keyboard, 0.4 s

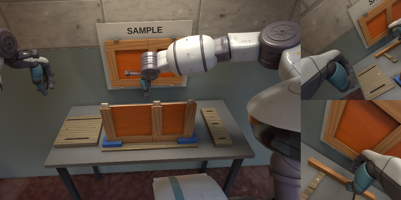R -34 559 822, 0 100 0, -4 0 100, 37, tips 21 29 153, 30 87 154, 6 87 154. L -420 390 628, 0 100 0, 4 0 -100, 22, tips 21 -37 153, 30 -79 154, 6 -79 154. Base. Camera 705, -1 59 81, 100 3 0

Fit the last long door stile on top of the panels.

R> d1 f39 w2
